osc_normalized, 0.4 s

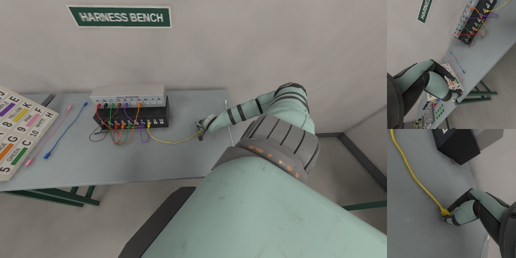R 317 -445 16, -5 -20 -98, 97 -24 0, 3, tips 13 27 105, 13 48 106, 5 37 62. L 500 325 352, 17 18 -97, -72 70 0, 15, tips 13 -20 104, 13 -59 105, 5 -36 62. Base. Head -49 51. Camera 56 -57 633, 39 -47 -79, -75 -66 2

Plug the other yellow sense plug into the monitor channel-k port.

[0.002, -0.003, 0.183, 0.000, 0.000, 0.000, 1.00, 0.002, 0.009, 0.001, 0.002, -0.004, 0.001, 0.000, 0.001, -0.030, -0.001, -0.002, 0.002, 0.000, 0.000, 0.000, 0.62, 0.000, 0.000, 0.000, 0.000, 0.000, 0.000, 0.000, 0.000, 0.000, 0.000, 0.000, 0.000, 0.000, 0.000]
